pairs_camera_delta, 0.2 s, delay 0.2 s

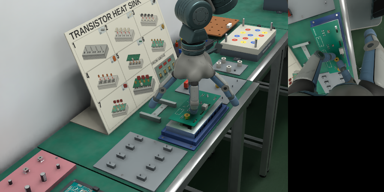R 133 24 1079, 6 85 52, -5 52 -85, 11, tips 0 -15 157, 110 0 149, 0 16 158, -110 0 149. Camera 659, -6 -85 -51

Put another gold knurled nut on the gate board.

position x=+0 y=+0 z=+0 rotation rx=+1.2 ry=+15.0 rz=+9.1 grip=-3 thumb thumb_x=+0 thumb_y=+0 thumb_z=+0 index index_x=+1 index_y=+0 index_z=-1 middle middle_x=+0 middle_y=-2 middle_z=-1 ring ring_x=+0 ring_y=+0 ring_z=+0
